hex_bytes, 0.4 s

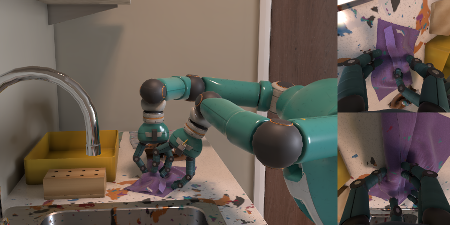R -46 392 1161, 0 100 0, 99 0 12, 30, tips 0 -24 145, 12 23 147, -12 24 147. L -10 380 1086, -48 86 16, -81 -51 28, 53, tips 0 36 146, 12 -34 146, -12 -33 146. Base. Camera 412, 0 18 98, 100 1 0

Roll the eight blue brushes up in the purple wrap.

8018047FB800800800C5380080080080080080080080080079474B7A58108BB6BE8CE8008008008007EB8098007DF804800800800
